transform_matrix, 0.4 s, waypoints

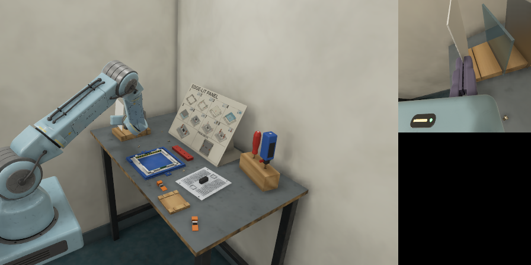R 545 448 935, 7 97 -23, 98 -10 -14, 0. Base. Camera 71 -796 1481, 55 72 -43, 81 -59 4
matrix: 0.161 0.985 0.067 0.545 0.215 -0.102 0.971 0.448 0.963 -0.142 -0.228 0.935; gripper: 0.000
base: 0.000 0.000 0.000

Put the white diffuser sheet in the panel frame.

matrix: 0.504 0.788 0.353 0.513 0.038 -0.429 0.903 0.406 0.863 -0.441 -0.246 0.961
base: 0.000 0.000 0.001
